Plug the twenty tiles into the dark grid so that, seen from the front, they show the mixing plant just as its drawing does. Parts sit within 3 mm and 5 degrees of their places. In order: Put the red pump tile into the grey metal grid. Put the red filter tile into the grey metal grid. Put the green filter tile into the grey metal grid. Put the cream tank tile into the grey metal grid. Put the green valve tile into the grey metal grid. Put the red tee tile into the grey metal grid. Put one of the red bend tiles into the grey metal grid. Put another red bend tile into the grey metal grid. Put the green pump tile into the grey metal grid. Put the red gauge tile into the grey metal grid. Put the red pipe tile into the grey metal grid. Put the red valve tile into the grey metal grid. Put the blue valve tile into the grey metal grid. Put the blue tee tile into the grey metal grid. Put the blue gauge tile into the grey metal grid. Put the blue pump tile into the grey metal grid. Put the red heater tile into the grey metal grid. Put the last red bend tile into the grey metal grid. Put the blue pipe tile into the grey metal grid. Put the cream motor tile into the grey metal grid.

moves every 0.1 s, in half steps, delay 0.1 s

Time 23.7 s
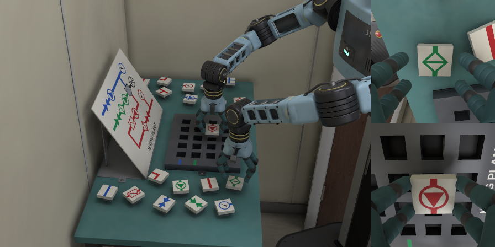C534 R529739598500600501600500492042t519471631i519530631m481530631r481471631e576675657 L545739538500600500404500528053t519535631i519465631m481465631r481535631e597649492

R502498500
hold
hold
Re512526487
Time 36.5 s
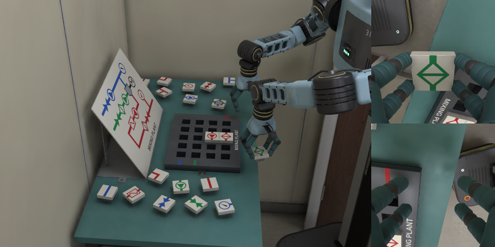C534 R562736631500600500600500506053t519465631i519535631m481534631r481466631e623682676 L564733558500600500403500474043t519529630i519470631m481471631r481529631e594644496

R496500499500500500500 B534497467
B543496458
B549494451
B552494447
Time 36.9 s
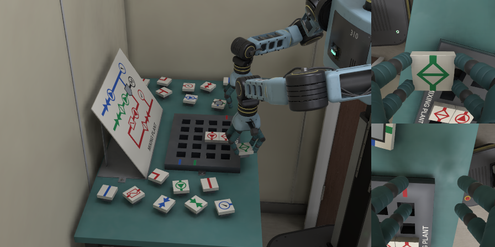C534 R555736637500600500600500497053t519465631i519535631m481534631r481466631e620682676 L550733564500600500401500483043t519529630i519470631m481471631r481529631e574644499

B553494447
B550494450
B545495455
B538496462
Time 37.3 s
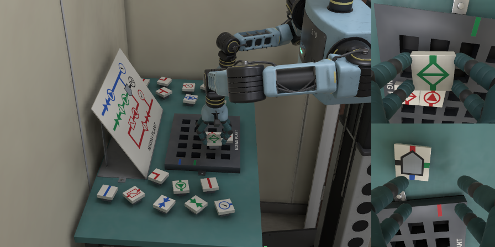C534 R543736649500600500598500481053t519465631i519535631m481534631r481466631e614682677 L527733577500600500400500499043t519529630i519470631m481471631r481529631e541644509

R505498497 B528497472
B516498484
hold
hold
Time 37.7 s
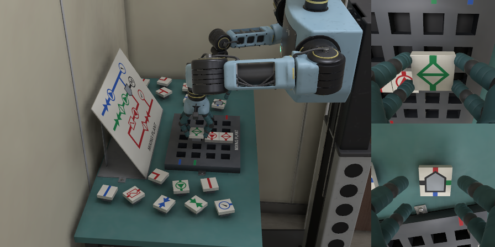C534 R537737656501600500596499473053t519465631i519535631m481534631r481466631e612682678 L515733586500600500400500508043t519529630i519470631m481471631r481529631e523644517

hold
hold
hold
hold
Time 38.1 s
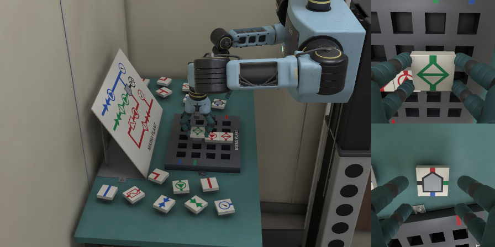C534 R538736656500600500596500473053t519465631i519535631m481534631r481466631e611682678 L516733586500600500400500508043t519529630i519470631m481471631r481529631e523644517

hold
hold
hold
hold
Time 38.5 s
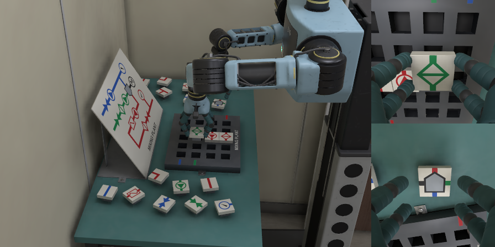C534 R538736656500600500596500473053t519465631i519535631m481534631r481466631e611682678 L516733586500600500400500508043t519529630i519470631m481471631r481529631e523644517

hold
Re496492509
Re489470528
Re481450546
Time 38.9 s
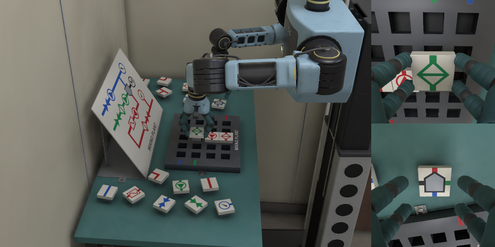C534 R538736656500600500596500473053t519465631i519535631m481534631r481466631e611682678 L516733586500600500400500508043t519529630i519470631m481471631r481529631e523644517

Re473434553
R502498499e467428554
Re471440541
hold
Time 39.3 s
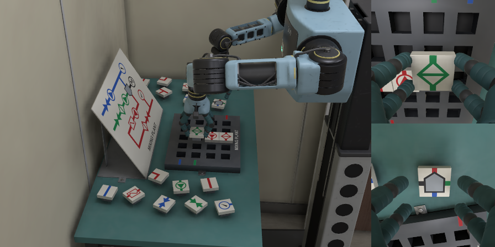C534 R538737656500600501596500473053t519465631i519535631m481534631r481466631e607672687 L516733586500600500400500508043t519529630i519470631m481471631r481529631e523644517

hold
hold
hold
R503504498 L502508499
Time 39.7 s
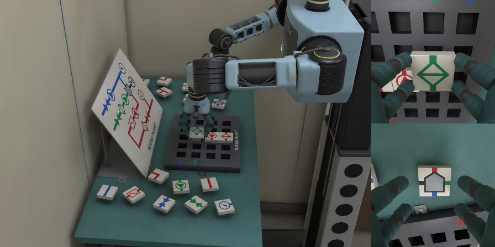C534 R538736656500600500596500473053t519465631i519535631m481534631r481466631e605668690 L516733586500600500400500508043t519529630i519470631m481471631r481529631e523644517

R502512496 L502518499
R502516496 L503526501
R502516496500502500500 L503528501
R505516497 L503526501
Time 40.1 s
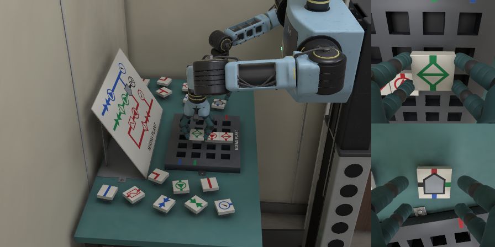C534 R538739656501600500596500472053t519465631i519535631m481534631r481466631e605668689 L516736586500600500400500508043t519529630i519470631m481471631r481529631e524645518

R505518497499502503500 L502526499
R503526498 L502526499
R502534496 L503528498
R502534496500500500500 L502530496
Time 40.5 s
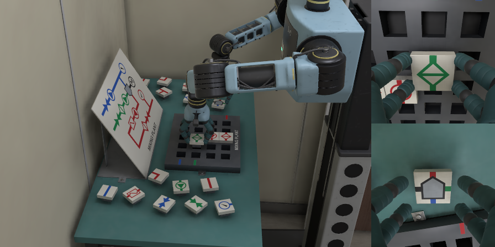C534 R539743656500600500596500471053t519465631i519535631m481534631r481466631e606669688 L516741587500600500400500508043t519529630i519470631m481471631r481529631e524648520

R501530497 L501532497
R502518499 L501524497
R502508499
hold
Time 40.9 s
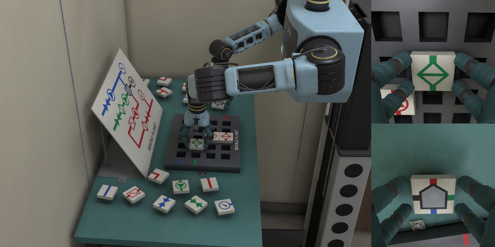C534 R538747656500600500596500472053t519465631i519535631m481534631r481466631e605672687 L516746587500600500400500508043t519529630i519470631m481471631r481529631e525652521

L503500498
hold
L503500498500502500500
hold
hold
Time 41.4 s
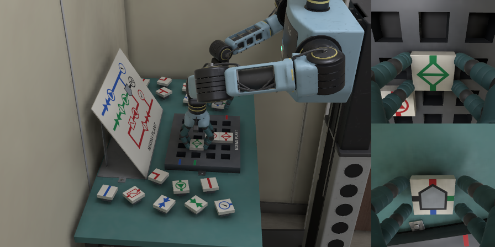C534 R538748655500600500596500472053t519465631i519535631m481534631r481466631e605672687 L516746587500600501400500509043t519529630i519470631m481471631r481529631e525652521

hold
Rt500505500i500495500m500495500r500505500 L501496497t500492499i500513497m500513497r500487497
R502496499 Lt500499500i500499500m500499500r500499500
R501480495t500505500i500495500m500495500r500505500 Lt500502500i500498500m500498500r500502500
R498460489500502500500i500499500m500495500r500505500 L502494496t500504500i500496500m500496500r500504500
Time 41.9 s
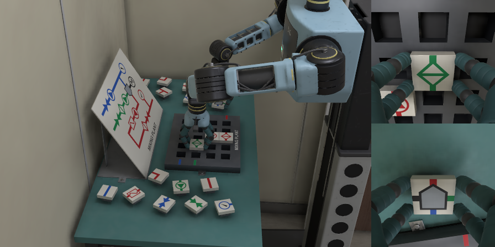C534 R538747655500600500596500472047t519469631i519532631m481532631r481469631e605672687 L516746586500600501400500509045t519530631i519469631m481469631r481530631e525652521

R492446475500510500500t500504499i500494499m500494499r500506499 L503478493
R482444457500520500500t500510498i500484497m500484497r500515497 L503460482500498500500
R474454441500538500500t500516495i500474493m500475493r500524493 L501454446500494500500m500498500r500502500
R470466430500554500500t500517495i500474492m500474492r500525492 L499458405500488500500t500501500i500499500
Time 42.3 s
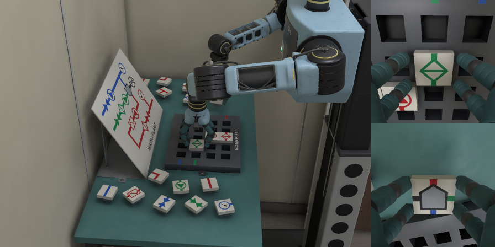C534 R536738649500600500592500461043t519471631i519530631m481530631r481470631e602674686 L516741583500600501400500508051t519534631i519466631m481466631r481534631e524648516

R467478422500572500500 L500472367500476500500
R465486418500584500500r500524493e446566448 L501484346500460500500e510462368
R465492418500590500500t500515496e433544461 L502494336499442498500e526468364
R466494420500594500500e424524473 L502498331499430498500e539474363
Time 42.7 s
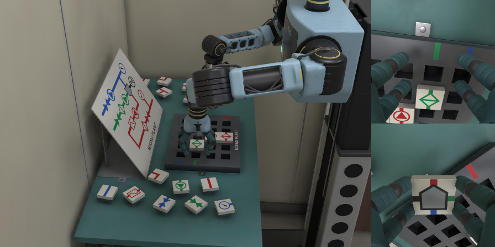C534 R530735638500600500570500428042t519471631i519530631m481530631r481471631e596684680 L515737563499600501400499492052t519534631i519466631m481465631r481534631e524642501

R466496420500594500500e424518473 L503500333499422498500e558488359
R467498422498590501500e425516468 L503502333499418498500e576504357
R466500420498580501500e428516461 L505504341499426498500e586512370
R467500422498566501500e431516458 L505508353498436497500e590520389
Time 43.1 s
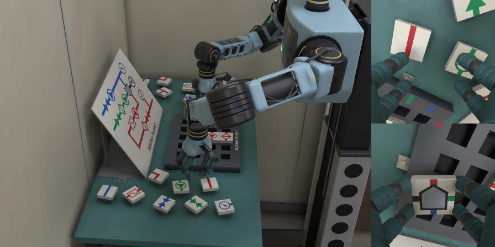C534 R524735624500600500522500402042t519471631i519530631m481530631r481471631e583688675 L515737535499600501414500449052t519534631i519466631m481465631r481534631e532640476

R470504430498548501500e442518453 L505514383497454499500e574520421
R474506441498532501500 L503518415497470499500
R485504463498518501500 L502514452497484499500
R494502482
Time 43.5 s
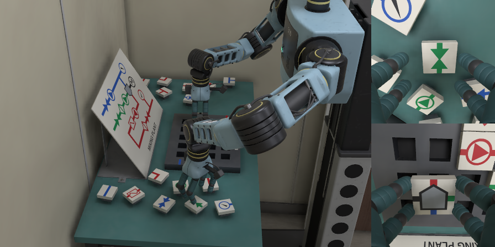C534 R518736612500600500494500400042t519471631i519530631m481530631r481471631e573691667 L515739515500600501430500428052t519534631i519466631m481465631r481534631e546642460

R500500496
hold
hold
hold
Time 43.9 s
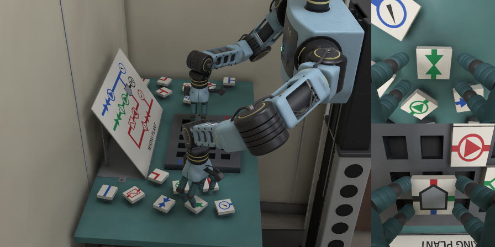C534 R518736611500600500492500400042t519471631i519530631m481530631r481471631e572692665 L515740514500600500432500427052t519534631i519466631m481465631r481534631e547643458

hold
R501500502 L501500502
hold
R502500503 L501500502
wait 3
R500514500 L499510503
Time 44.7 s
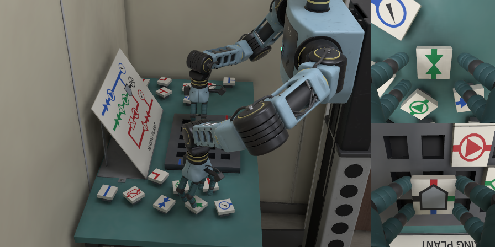C534 R518736611500600500492500400042t519471631i519530631m481530631r481471631e572692665 L515740514500600500432500427052t519534631i519466631m481465631r481534631e547643459

R500530500 L496522505500502500500
R503538501 L495532503
R503536501 L498532501
R503534501 L500528500
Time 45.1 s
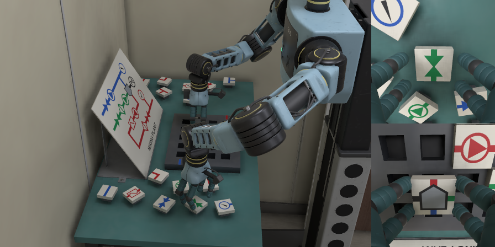C534 R518741611500600500492500400042t519471631i519530631m481530631r481471631e573693665 L514744514501600500431500428052t519534631i519466631m481465631r481534631e545645461

R503530501 L503520501
R503522501 L503512501
hold
hold
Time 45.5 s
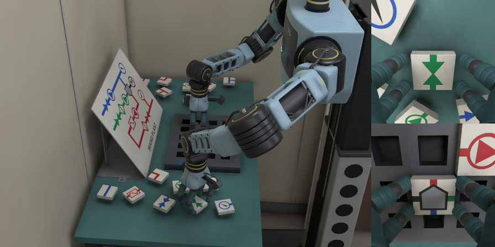C534 R518746611500600500492500400042t519471631i519530631m481530631r481471631e573693664 L514747514500600500431500428052t519534631i519466631m481465631r481534631e545647461

hold
hold
Rt500508498i500487497m500487497r500512497 L503500501t500495500i500505500m500505500r500495500
R503498501t500499500i500499500m500499500r500499500 L503498501
Rt500498500i500502500m500502500r500498500 L502480503i500505500m500505500
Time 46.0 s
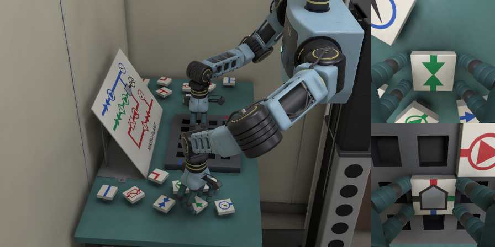C534 R518746611500600500492500400043t519471631i519530631m481530631r481470631e574693664 L514748514500600500431500428049t519532631i519467631m481467631r481533631e545647461

R503494501t500496500i500504500m500504500r500496500 L501460509t500501500i500500501m500505500r500495500
R500478504i500504500m500504500 L501444530501506502500t500497500i500506499m500506499r500494499
R495460515500498500500 L504444549500512500500t500490499i500516497m500515497r500485497
R480454545500496500500 L501452569500520500500t500483496i500525492m500524493r500476493e466482532
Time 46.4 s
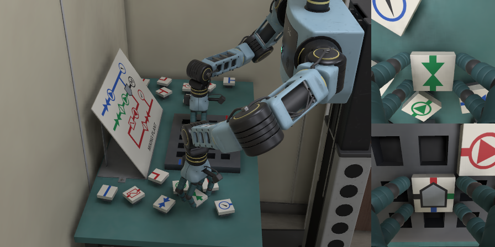C534 R518743612500600500492500400051t519467630i519534631m481534631r481467631e573692665 L514740518500600500429500430044t519530631i519469631m481470631r481530631e544644461

R462460576500492500500t500499500r500499500 L502466582500528500500i500525493m500525493r500475493e452486549
R447474603500482500500r500499500 L502478590500538500500t500484496
R441484619500470500500 L503488591500546500500t500485496
R439490625500458500500t500499501 L503494591500550500500
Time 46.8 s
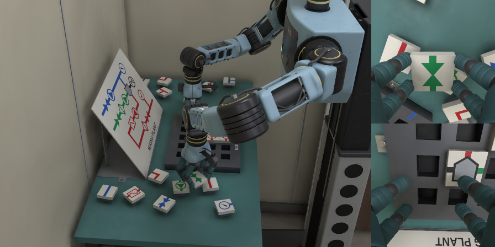C534 R511738625500600500499500400053t519466630i519535631m481535631r481466631e572688670 L514736531500600500418500443043t519529631i519470631m481470631r481529631e538642467

R439494625500448500500 L503496591500552500500
R439496625501440502500 L503498591500552500500
R437496626501436502500 L503498591501550502500
R439498625501434502500 L502498590503550501500
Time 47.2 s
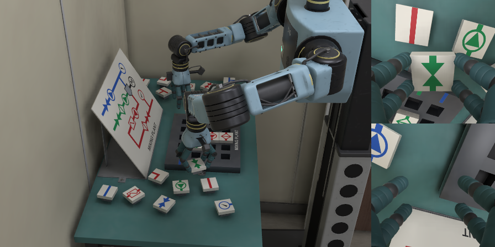C534 R500738646501600499530499405054t519465631i519535631m481535631r481466631e570680678 L514735547500600499405500470042t519529630i519470631m481470631r481529631e530643480

R438498623501436502500 L502498590503548501500e473508579
R441500619501444502500 L502500590502544499500e476508582
R445502612502454503500 L504502589501536502500e481508581
R456510591504466502500 L503504580501526502500
